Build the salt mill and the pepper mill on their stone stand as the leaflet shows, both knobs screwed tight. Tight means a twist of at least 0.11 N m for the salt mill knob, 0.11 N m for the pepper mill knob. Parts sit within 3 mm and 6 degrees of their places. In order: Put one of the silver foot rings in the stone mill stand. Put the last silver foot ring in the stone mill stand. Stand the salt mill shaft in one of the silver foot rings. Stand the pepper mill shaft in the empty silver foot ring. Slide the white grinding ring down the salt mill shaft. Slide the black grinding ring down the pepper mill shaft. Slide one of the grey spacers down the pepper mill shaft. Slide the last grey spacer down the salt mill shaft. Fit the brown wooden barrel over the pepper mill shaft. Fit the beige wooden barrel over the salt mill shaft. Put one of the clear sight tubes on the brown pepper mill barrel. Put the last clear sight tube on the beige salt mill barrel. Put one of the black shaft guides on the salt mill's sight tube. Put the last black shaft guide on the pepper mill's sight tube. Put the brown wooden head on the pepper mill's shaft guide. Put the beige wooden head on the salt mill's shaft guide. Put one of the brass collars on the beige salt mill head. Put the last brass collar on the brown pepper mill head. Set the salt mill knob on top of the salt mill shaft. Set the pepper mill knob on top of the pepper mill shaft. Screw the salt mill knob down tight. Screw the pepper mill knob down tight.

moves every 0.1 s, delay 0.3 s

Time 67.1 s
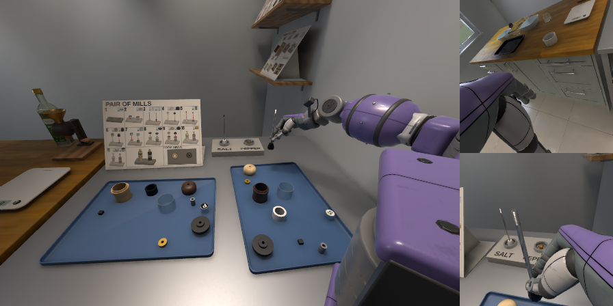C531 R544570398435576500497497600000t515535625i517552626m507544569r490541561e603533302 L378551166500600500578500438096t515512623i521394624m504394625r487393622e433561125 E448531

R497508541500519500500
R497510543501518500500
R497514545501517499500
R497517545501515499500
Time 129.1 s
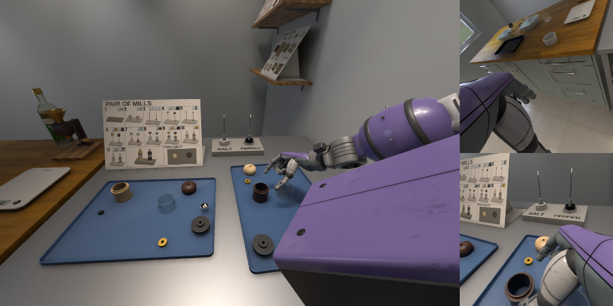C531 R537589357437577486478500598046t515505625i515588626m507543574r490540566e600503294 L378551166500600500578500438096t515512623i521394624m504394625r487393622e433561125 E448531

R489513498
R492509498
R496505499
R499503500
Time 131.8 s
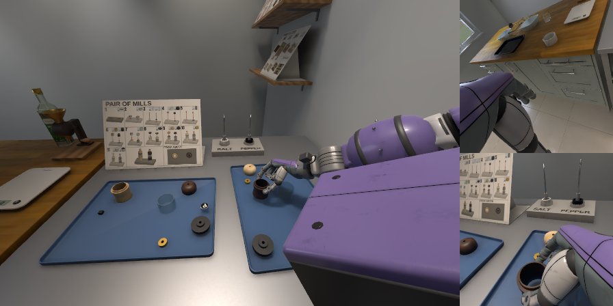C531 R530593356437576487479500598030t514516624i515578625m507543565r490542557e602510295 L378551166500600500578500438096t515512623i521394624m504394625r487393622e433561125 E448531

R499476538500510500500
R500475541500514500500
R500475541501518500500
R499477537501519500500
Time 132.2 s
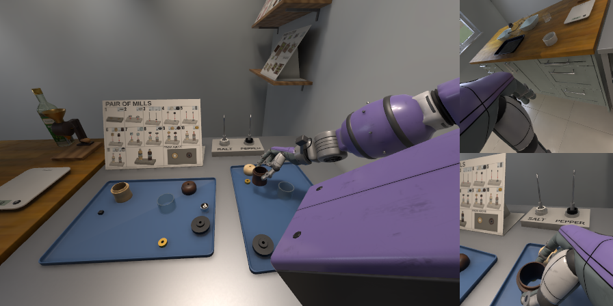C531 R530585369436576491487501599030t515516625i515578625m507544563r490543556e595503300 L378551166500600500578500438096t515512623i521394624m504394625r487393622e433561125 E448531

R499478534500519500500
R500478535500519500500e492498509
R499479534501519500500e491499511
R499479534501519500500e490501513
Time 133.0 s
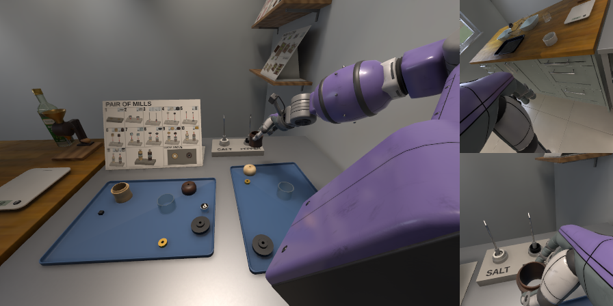C531 R529566401441576526541501591030t515516625i515578625m507544563r490543556e586500309 L378552166500600500578500438096t515512623i521394624m504394625r487393622e433561125 E448531

R498478535501519500500e479510522
R499478535501519500500e473506522
R499478537501519500500e464502524
R498476539501518500500
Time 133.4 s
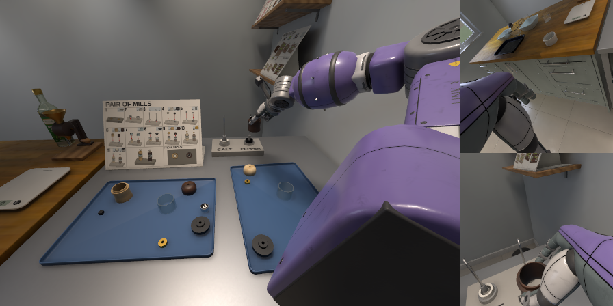C531 R529557417450576541564501576030t515516625i515578625m507544563r490543556e579503318 L378552166500600500578500438096t515512623i521394624m504394625r487393622e433561125 E448531

R497477540500515500500
R496482537500510500500t500515498m500501500
R497489532501506500500
R498499525502503500500
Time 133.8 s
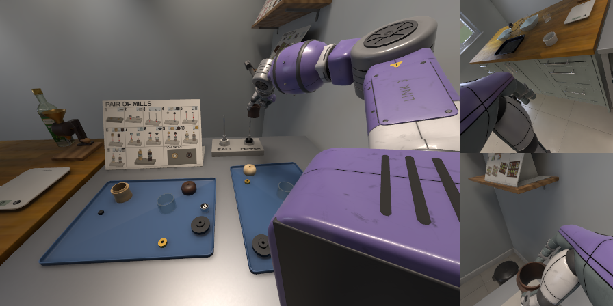C531 R529547434463577552582501557030t515516625i515578625m507544563r490543556e561503328 L378551166500600500578500438096t515512623i521394624m504394625r487393622e433561125 E448531

R499510517
R499520509501501499500
R499529503t501513498i502487498
R499539501t501512498
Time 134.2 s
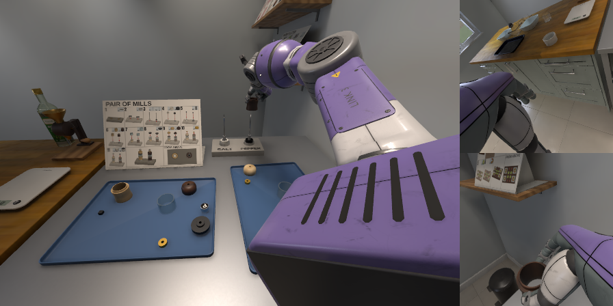C531 R528546444466576555585501552030t514516625i515578625m507545563r490543556e548507332 L378551166500600500578500438096t515512623i521394624m504394625r487393622e433561125 E448531

R501546500i501488498
R501546500t501514498i501486498
R500542499t502515497
R500535499i501485498
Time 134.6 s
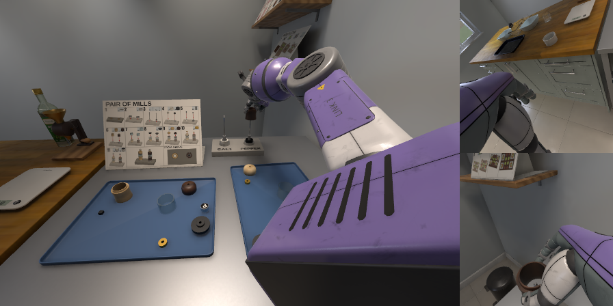C531 R528560446467576555586500551031t514516624i516578625m507545563r490543556e546513335 L378551166500600500578500438096t515512623i521394624m504394625r487393622e433561125 E448531

R500527500t502515497
R499518500
R499511500
hold
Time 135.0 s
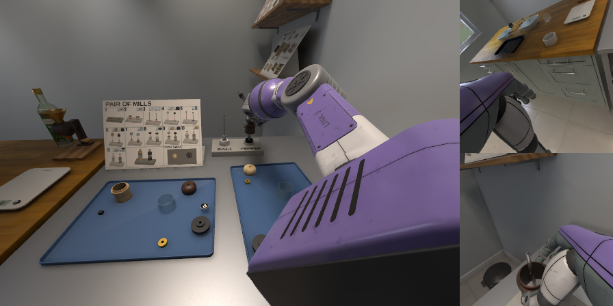C531 R528577445467576555586500551030t515516624i515578625m507545563r490543556e544519337 L378551166500600500578500438096t515512623i521394624m504394625r487393622e433561125 E448531

R500501500
R500500500
hold
hold
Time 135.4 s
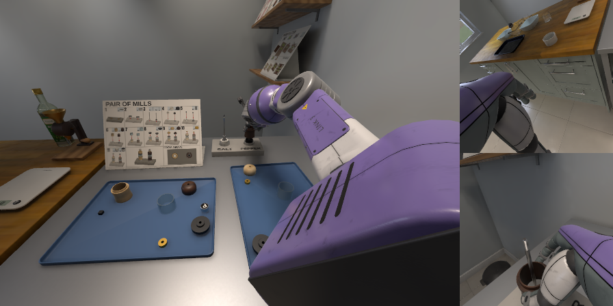C531 R528582445467576555586500551030t515516624i515578625m507545563r490543556e543522337 L378551166500600500578500438096t515512623i521394624m504394625r487393622e433561125 E448531

R500502500
R499505499
R499507499
R499508500
R500508500
R500508500
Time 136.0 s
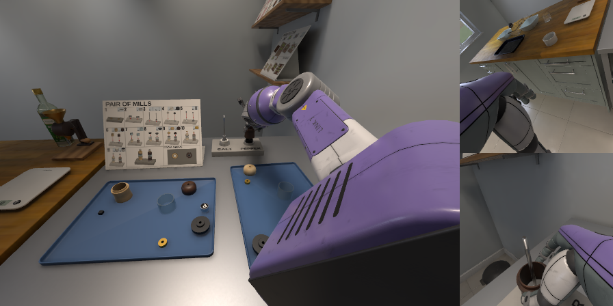C531 R528583445467576555586500551030t515516624i515578625m507545563r490543556e542523337 L378551166500600500578500438096t515512623i521394624m504394625r487393622e433561125 E448531

R500508500
R500507500
R500506500
R500505500
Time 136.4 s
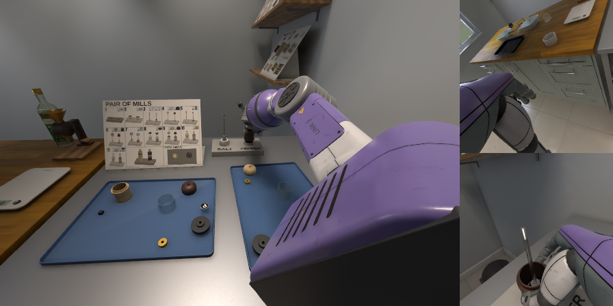C531 R528586445467576555586500551030t515516624i515578625m507545563r490543556e542525338 L378551166500600500578500438096t515512623i521394624m504394625r487393622e433561125 E448531

hold
hold
R500500500
hold
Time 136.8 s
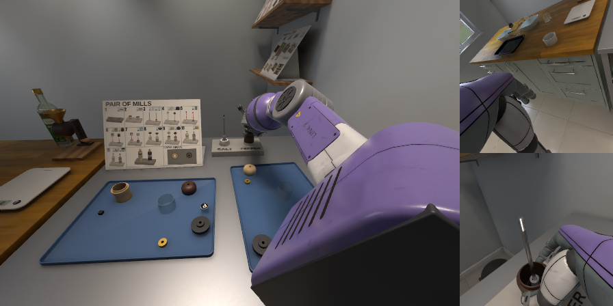C531 R528589445467576555586500551030t515517624i515578625m507545563r490543556e541526338 L378551166500600500578500438096t515512623i521394624m504394625r487393622e433561125 E448531

hold
R500500500501499500500t500508499i501492499
Rt501500500i500499500
R500500500500500500500t500499500i500501500
Rt500498500i500502500
Rt500498500i500502500
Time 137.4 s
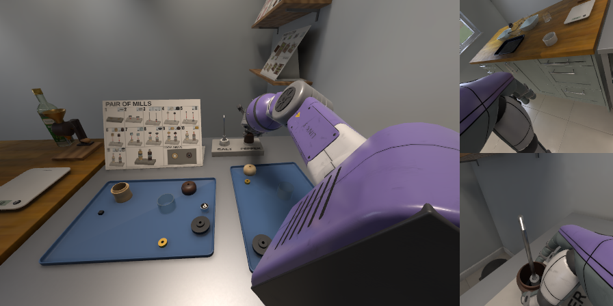C531 R528589445466576556585500552031t515516624i515579625m507545563r490543556e541526338 L378551166500600500578500438096t515512623i521394624m504394625r487393622e433561125 E448531

R501499500t500497500i500502500
R502496498t500492500i500508500m500499504r500499504
R504492494t500492500i500507500m500498507r500499505
R506486489m500498507r500499505e513478495
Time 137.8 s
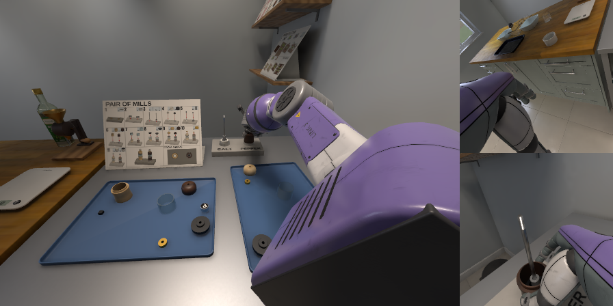C531 R528589445466576556586500552035t515514624i515581625m507545563r490543556e541526338 L378551166500600500578500438096t515512623i521394624m504394625r487393622e433561125 E448531

R507481485m500500506r500499505
R501481481500499500500m500500505r500499505
R492485477
R479490472499498500500
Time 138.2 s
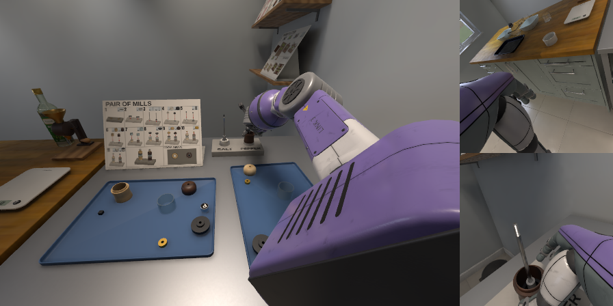C531 R529585443466576556586500552044t515506624i515588625m507543569r490542561e544521337 L378551166500600500578500438096t515512623i521394624m504394625r487393622e433561125 E448531

R468494469499495500500
R462498468500493500500
R459500468500491500500e506495497
R459501469499489500500e512505499
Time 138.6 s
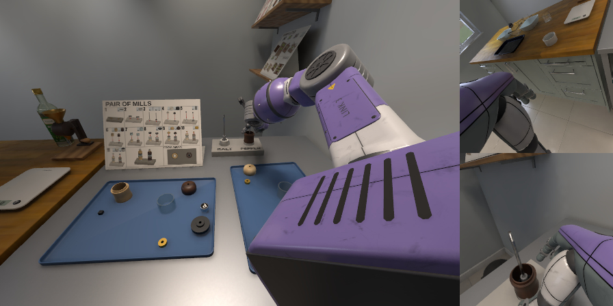C531 R524578431465576555584500554046t515505624i515588625m507543574r490541566e552509332 L378551166500600500578500438096t515512623i521394624m504394625r487393622e433561125 E448531

R459502470499487500500e514510500
R459502471500486500500e509509501
R458502470500485500500e502504501
R458502469500485500500e501506502
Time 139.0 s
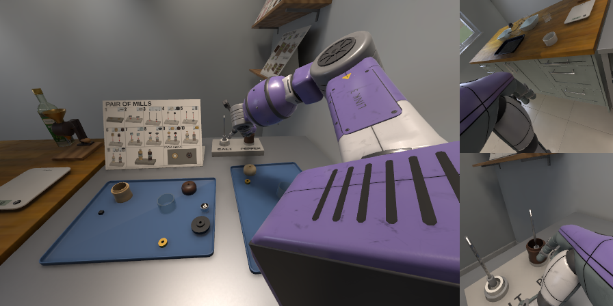C531 R509578419459576550577500564046t515505624i515588625m507543574r490541566e555508331 L378551166500600500578500438096t515512623i521394624m504394625r487393622e433561125 E448531

R458501469500485501500
R459502470499486501500
R459502470499486500500
R458502469500485500500e487500503
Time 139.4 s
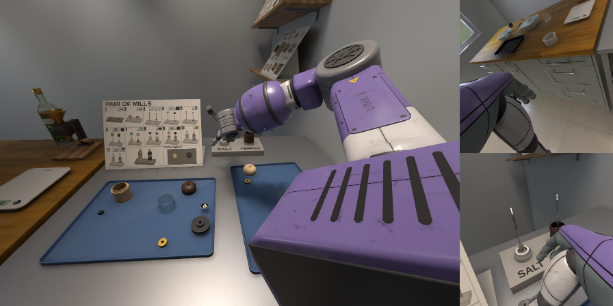C531 R488579404449576539560499580046t515505624i515588625m507543574r490541566e556511332 L378552166500600500578500438096t515512623i521394624m504394625r487393622e433561125 E448531

R458502469500485500500e487504504
R459502471500485500500e484501503
R459501471500485501500e479497502
R458501470500485501500e477495501
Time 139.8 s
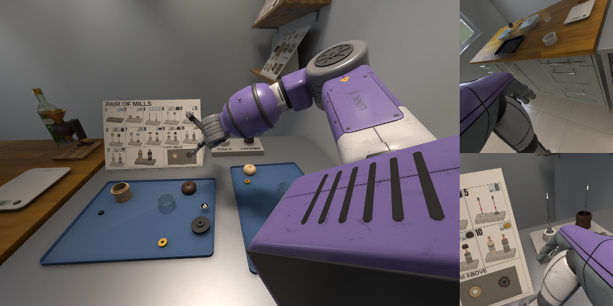C531 R472580392442576529544500590046t515505624i515588625m507543574r490541566e552510333 L378552166500600500578500438096t515512623i521394624m504394625r487393622e433561125 E448531

R458501470499486500500e479503503
R459502470499487500500
R459502470500487500500e476505502
R459504471500489500500e475512503
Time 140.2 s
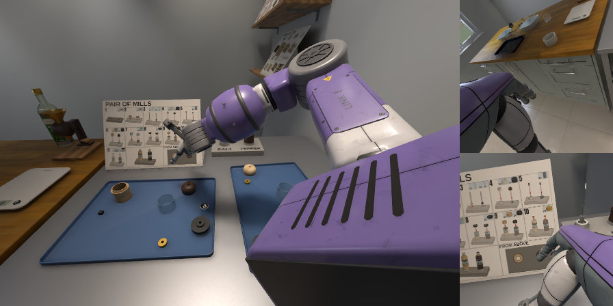C531 R452580377437576514521499598046t515505624i515588625m507543574r490541566e541510334 L378551166500600500578500438096t515512623i521394624m504394625r487393622e433561125 E448531

R459505473500492501500e477521505
R462508477500494501500e474520503
R466511482500496500500e474518501
R473513488500498500500e477518501
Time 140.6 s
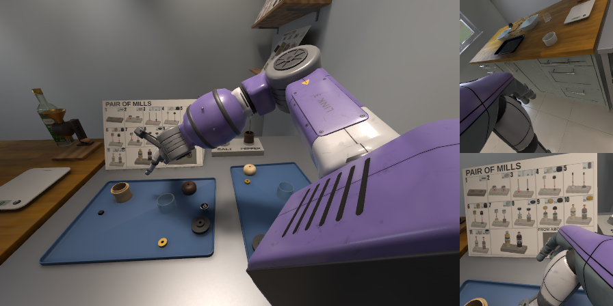C531 R436581365436577504505500600046t515505624i515588625m507543574r490541566e532512335 L378551166500600500578500438096t515512623i521394624m504394625r487393622e433561125 E448531

R480512493500499501500e483515499
R488511497
R493506499
R496503499
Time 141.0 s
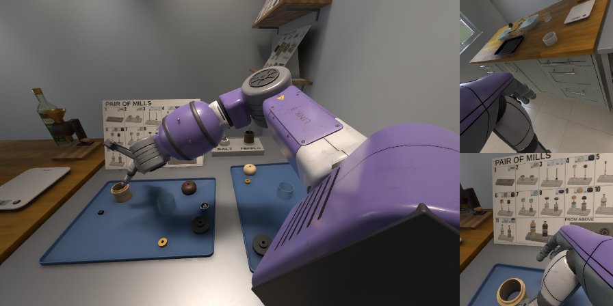C531 R421585357436577500499500600046t515505624i515588625m507543574r490541566e521520336 L378551166500600500578500438096t515512623i521394624m504394625r487393622e433561125 E448531

hold
hold
hold
R499504501
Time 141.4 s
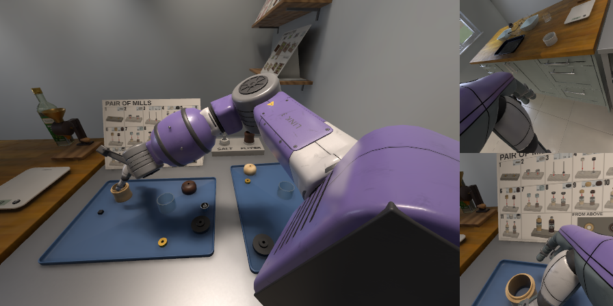C531 R417588355435576499499500600046t515505624i515588625m507543574r490541566e517523335 L378551166500600500578500438096t515512623i521394624m504394625r487393622e433560125 E448531

R496508501
R491513500500500499500
R487516499
R487517500
R489513500
